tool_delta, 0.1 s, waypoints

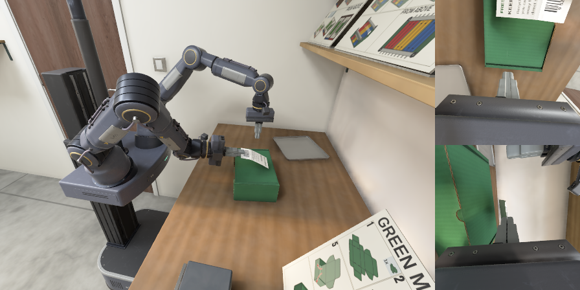R 90 407 649, 99 15 6, 15 -99 1, 0. L 175 399 781, 0 100 0, -100 0 6, 0. Base. Camera 1381, 0 50 87, 100 0 0

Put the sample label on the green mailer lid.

R522500504502504499501 L500500500500500500500 B500500500
